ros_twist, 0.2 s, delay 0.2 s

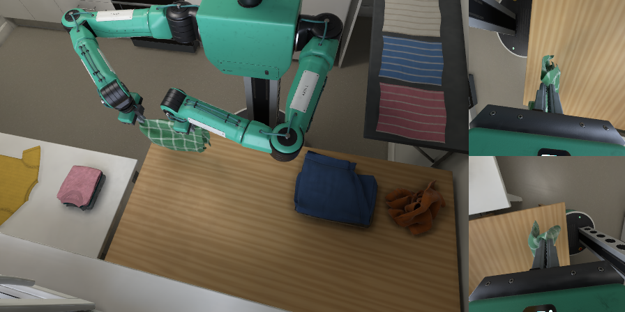R 379 -387 1016, -16 0 -99, -99 -1 16, 2. L 379 -173 1016, -15 1 -99, 99 0 -15, 5. Base. Camera 896 216 1984, -40 -19 -90, -24 97 -9

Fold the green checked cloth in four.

right_twist: {linear: {x: -0.121, y: 0.001, z: -0.028}, angular: {x: -0.01, y: 0.15, z: 0.00}}
right_gripper: {position: 0.000}
left_twist: {linear: {x: -0.124, y: 0.001, z: -0.028}, angular: {x: 0.03, y: 0.14, z: 0.00}}
left_gripper: {position: 0.007}
cmd_vel: {linear: {x: 0.000, y: 0.000}, angular: {z: 0.00}}
